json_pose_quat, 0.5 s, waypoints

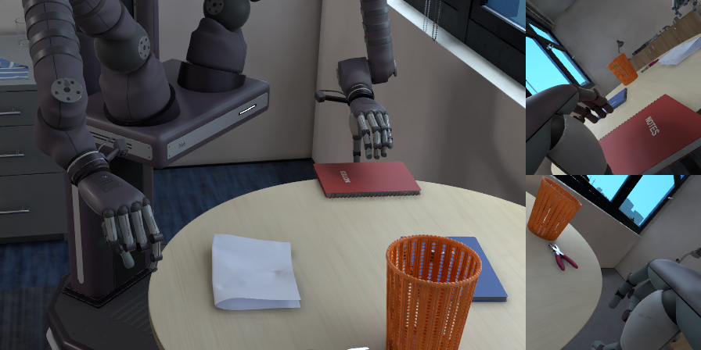R 489 -659 871, 33 -7 -94, 92 -20 34, 29, tips 15 10 140, 15 73 140, 6 35 80, -9 32 70, -22 32 63. L 512 90 775, 36 -43 -83, -53 64 -56, 114, tips 15 28 136, 21 -111 140, 4 -112 140, -13 -110 136, -28 -111 118. Camera 1252 -1554 1589, -47 77 -43, 84 54 4
{"right": {"position": [0.489, -0.659, 0.871], "rotation": [0.135, 0.765, 0.620, 0.108], "gripper": 0.029, "thumb": [0.015, 0.010, 0.140], "index": [0.015, 0.073, 0.140], "middle": [0.006, 0.035, 0.080], "ring": [-0.009, 0.032, 0.070], "little": [-0.022, 0.032, 0.063]}, "left": {"position": [0.512, 0.090, 0.775], "rotation": [0.102, -0.327, 0.899, -0.274], "gripper": 0.114, "thumb": [0.015, 0.028, 0.136], "index": [0.021, -0.111, 0.140], "middle": [0.004, -0.112, 0.140], "ring": [-0.013, -0.110, 0.136], "little": [-0.028, -0.111, 0.118]}}

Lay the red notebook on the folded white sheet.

{"right": {"position": [0.488, -0.660, 0.871]}, "left": {"position": [0.504, 0.098, 0.767], "rotation": [0.133, -0.316, 0.869, -0.357], "gripper": 0.096, "thumb": [0.015, 0.014, 0.139], "index": [0.021, -0.094, 0.141], "middle": [0.004, -0.095, 0.141], "ring": [-0.013, -0.098, 0.136], "little": [-0.028, -0.100, 0.121]}}
